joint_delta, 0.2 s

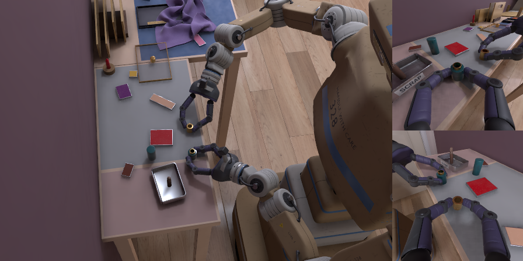R joints 25 57 -33 107 -38 5 141, 452 -210 19, 48 75 -45, 84 -54 0, 14, tips 0 -16 146, 0 15 147. L joints 41 9 -80 96 16 -41 128, 456 -110 17, 69 -64 -34, -68 -73 0, 20, tips 0 18 145, 0 -19 146. Torso joints 390. Base. Camera 565 471 1103, -10 -52 -85, -99 15 3

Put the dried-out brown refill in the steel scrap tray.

R501499500500499500501505t500497500i500503500 L500500500499499500501485t500491496i500516494 B500500500
